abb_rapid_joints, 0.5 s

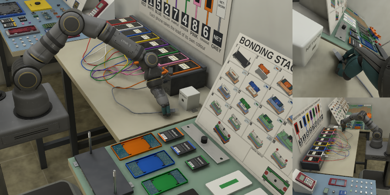R joints 9 38 -18 88 -32 45 109, 505 -283 -3, 22 -1 -98, -28 -96 -5, 0, tips 15 32 89, 17 47 91, 6 37 57. Torso joints 473. Base. Camera -120 -1254 802, 41 74 -54, 88 -47 2
MoveAbsJ [9.2,38.1,-17.9,88.3,-32.1,44.7,109.5], vmax, fine, tool0;
g_MoveTo 0.0;
Set_thumb [14.7,32.0,89.1];
Set_index [16.6,46.7,90.6];
Set_middle [5.6,36.7,57.3];
Set_torso [473.0];
Set_base [0.0,0.0,0.0];

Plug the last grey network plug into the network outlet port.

MoveAbsJ [9.5,39.2,-18.0,86.3,-30.7,47.0,110.6], vmax, fine, tool0;
g_MoveTo 14.4;
Set_thumb [13.7,21.2,91.5];
Set_index [14.1,59.6,91.7];
Set_middle [5.6,36.7,61.7];
Set_base [-0.1,-0.1,0.0];
